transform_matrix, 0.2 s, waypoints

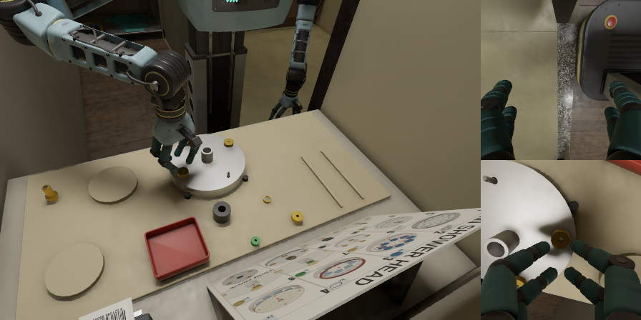R 371 -280 880, 0 0 -100, 33 -94 0, 24, tips 18 -20 131, 19 20 131, -19 12 129, -19 -12 129. L 0 310 578, 0 0 -100, 0 -100 0, 112, tips 19 66 131, 19 -66 131, -19 -66 131, -19 66 131. Base. Camera 819 -359 1358, -60 33 -73, 41 91 8
right matrix: 0.943 0.333 0.004 0.371 0.333 -0.943 0.001 -0.280 0.004 0.000 -1.000 0.880; gripper: 0.024; thumb: 0.018 -0.020 0.131; index: 0.019 0.020 0.131; middle: -0.019 0.012 0.129; ring: -0.019 -0.012 0.129
left matrix: 1.000 0.000 -0.002 0.000 0.000 -1.000 0.000 0.310 -0.002 0.000 -1.000 0.578; gripper: 0.112; thumb: 0.019 0.066 0.131; index: 0.019 -0.066 0.131; middle: -0.019 -0.066 0.131; ring: -0.019 0.066 0.131
base: 0.000 0.000 0.000

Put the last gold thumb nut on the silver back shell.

right matrix: 0.826 0.564 0.004 0.393 0.564 -0.826 0.003 -0.259 0.005 -0.001 -1.000 0.898; gripper: 0.017; thumb: 0.018 -0.017 0.131; index: 0.019 0.016 0.130; middle: -0.019 0.015 0.130; ring: -0.019 -0.014 0.130
base: 0.000 0.000 0.001
